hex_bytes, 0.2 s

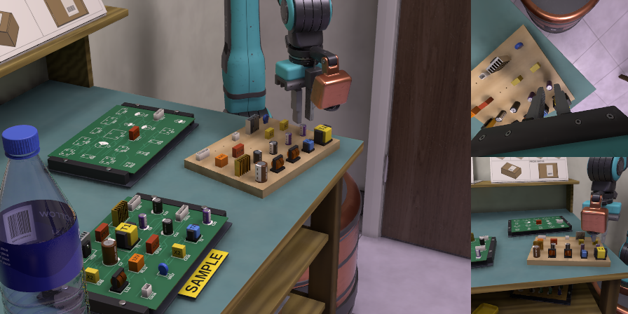R 129 675 1466, 0 100 0, 88 0 48, 19. Camera 1582, -1 46 89, 100 2 0

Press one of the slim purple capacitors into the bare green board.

7FD80185B800800800D3C
